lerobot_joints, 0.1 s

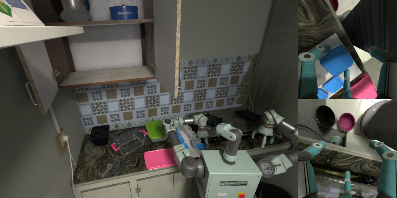R joints 138 77 -108 120 -120 141 81, 325 -401 1014, 0 0 -100, 0 100 0, 118, tips 0 -67 147, 58 34 146, -58 34 146. L joints 101 21 -87 107 -94 109 -113, 356 28 935, -33 -7 -94, -91 -24 34, 95, tips 0 57 146, 46 -29 147, -46 -29 147. Torso joints 245. Base. Camera -636 398 1864, 90 6 -43, 4 -100 -4
{"right_j1.pos": 138.4, "right_j2.pos": 76.5, "right_j3.pos": -108.2, "right_j4.pos": 119.8, "right_j5.pos": -120.2, "right_j6.pos": 140.9, "right_j7.pos": 81.2, "right_grip.pos": 83, "right_thumb_x.pos": 0.0, "right_thumb_y.pos": -67.2, "right_thumb_z.pos": 146.5, "right_index_x.pos": 57.9, "right_index_y.pos": 33.6, "right_index_z.pos": 146.4, "right_middle_x.pos": -57.9, "right_middle_y.pos": 33.6, "right_middle_z.pos": 146.4, "left_j1.pos": 101.0, "left_j2.pos": 21.3, "left_j3.pos": -87.4, "left_j4.pos": 107.4, "left_j5.pos": -94.3, "left_j6.pos": 109.5, "left_j7.pos": -113.3, "left_grip.pos": 67, "left_thumb_x.pos": 0.0, "left_thumb_y.pos": 57.3, "left_thumb_z.pos": 146.5, "left_index_x.pos": 45.8, "left_index_y.pos": -29.1, "left_index_z.pos": 146.6, "left_middle_x.pos": -45.8, "left_middle_y.pos": -29.0, "left_middle_z.pos": 146.8, "t1.pos": 244.6, "forward.pos": 0.0, "left.pos": 0.0, "turn_left.pos": 0.0}

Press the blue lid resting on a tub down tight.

{"right_j1.pos": 138.4, "right_j2.pos": 76.5, "right_j3.pos": -108.2, "right_j4.pos": 119.9, "right_j5.pos": -120.1, "right_j6.pos": 140.9, "right_j7.pos": 81.3, "right_grip.pos": 83, "right_thumb_x.pos": 0.0, "right_thumb_y.pos": -67.6, "right_thumb_z.pos": 146.3, "right_index_x.pos": 57.7, "right_index_y.pos": 33.3, "right_index_z.pos": 146.2, "right_middle_x.pos": -57.7, "right_middle_y.pos": 33.3, "right_middle_z.pos": 146.2, "left_j1.pos": 100.9, "left_j2.pos": 21.4, "left_j3.pos": -87.3, "left_j4.pos": 107.5, "left_j5.pos": -94.3, "left_j6.pos": 109.4, "left_j7.pos": -113.3, "left_grip.pos": 70, "left_thumb_x.pos": 0.0, "left_thumb_y.pos": 58.0, "left_thumb_z.pos": 146.4, "left_index_x.pos": 49.8, "left_index_y.pos": -29.1, "left_index_z.pos": 146.6, "left_middle_x.pos": -49.8, "left_middle_y.pos": -29.0, "left_middle_z.pos": 146.8, "t1.pos": 244.6, "forward.pos": 0.0, "left.pos": -0.1, "turn_left.pos": 0.0}
